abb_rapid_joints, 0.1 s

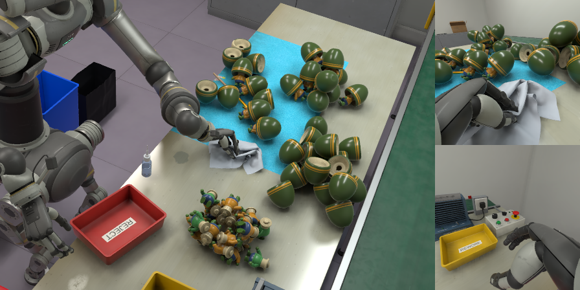R joints 144 100 -108 109 -118 51 -96, 638 -520 958, 47 33 -82, 58 -81 0, 50, tips 13 8 104, 20 70 106, 5 71 105, -8 33 55, -18 33 50. L joints 73 12 -50 85 -16 -100 129, 781 115 766, 58 -4 -81, -16 -98 -7, 1, tips 12 -32 105, 21 -40 105, 6 -50 106, -8 -34 55, -18 -33 50. Torso joints 123. Camera 1159 -1114 1959, -25 70 -67, 90 43 11
T_ROB_R: MoveAbsJ [144.3,100.1,-107.7,109.3,-118.3,51.4,-95.5], vmax, fine, tool0;
T_ROB_R: g_MoveTo 49.9;
T_ROB_R: Set_thumb [12.5,8.1,104.3];
T_ROB_R: Set_index [19.8,70.5,105.6];
T_ROB_R: Set_middle [5.1,70.7,105.4];
T_ROB_R: Set_ring [-8.2,33.2,55.3];
T_ROB_R: Set_little [-18.3,32.7,50.2];
T_ROB_L: MoveAbsJ [73.0,12.5,-50.4,84.9,-15.6,-100.1,128.7], vmax, fine, tool0;
T_ROB_L: g_MoveTo 0.6;
T_ROB_L: Set_thumb [12.0,-32.2,105.1];
T_ROB_L: Set_index [21.4,-40.4,104.9];
T_ROB_L: Set_middle [6.0,-50.2,106.1];
T_ROB_L: Set_ring [-8.4,-34.3,54.9];
T_ROB_L: Set_little [-18.2,-33.1,50.3];
Set_torso [122.9];

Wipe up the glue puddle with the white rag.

T_ROB_R: MoveAbsJ [144.3,100.1,-107.6,109.2,-118.2,51.4,-95.6], vmax, fine, tool0;
T_ROB_R: g_MoveTo 50.2;
T_ROB_R: Set_thumb [12.6,8.7,104.3];
T_ROB_R: Set_index [19.8,69.9,105.6];
T_ROB_R: Set_middle [5.1,70.5,105.4];
T_ROB_R: Set_ring [-8.2,33.2,55.4];
T_ROB_R: Set_little [-18.1,32.7,49.6];
T_ROB_L: MoveAbsJ [72.9,12.3,-50.4,84.6,-15.3,-99.8,128.7], vmax, fine, tool0;
T_ROB_L: g_MoveTo 0.0;
T_ROB_L: Set_thumb [12.3,-38.3,104.2];
T_ROB_L: Set_index [20.4,-38.0,104.8];
T_ROB_L: Set_middle [5.0,-43.0,105.4];
T_ROB_L: Set_little [-17.9,-32.7,49.9];
